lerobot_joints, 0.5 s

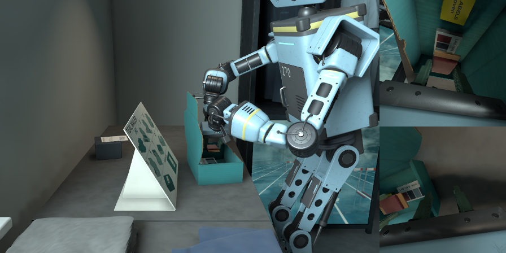R joints 75 28 -82 106 56 -86 79, 432 -85 120, 16 4 -99, -5 -100 -5, 46. L joints 41 24 -39 103 58 -83 139, 427 70 100, 3 -53 -85, 100 7 -1, 46. Torso joints 489. Base. Camera 640 1404 540, -9 -96 -26, -100 9 1
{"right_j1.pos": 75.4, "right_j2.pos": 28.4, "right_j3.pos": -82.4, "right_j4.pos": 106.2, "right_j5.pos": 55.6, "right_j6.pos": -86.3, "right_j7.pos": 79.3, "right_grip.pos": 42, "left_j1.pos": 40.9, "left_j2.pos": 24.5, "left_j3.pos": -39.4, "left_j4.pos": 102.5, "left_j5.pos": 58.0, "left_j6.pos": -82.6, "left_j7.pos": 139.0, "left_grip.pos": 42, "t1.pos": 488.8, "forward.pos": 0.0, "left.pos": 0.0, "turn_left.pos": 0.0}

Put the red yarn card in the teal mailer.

{"right_j1.pos": 76.1, "right_j2.pos": 30.4, "right_j3.pos": -84.1, "right_j4.pos": 108.1, "right_j5.pos": 52.6, "right_j6.pos": -84.9, "right_j7.pos": 74.0, "right_grip.pos": 42, "left_j1.pos": 38.2, "left_j2.pos": 20.4, "left_j3.pos": -42.1, "left_j4.pos": 93.2, "left_j5.pos": 53.7, "left_j6.pos": -74.7, "left_j7.pos": 133.3, "left_grip.pos": 55, "t1.pos": 488.8, "forward.pos": 0.0, "left.pos": 0.0, "turn_left.pos": 0.0}
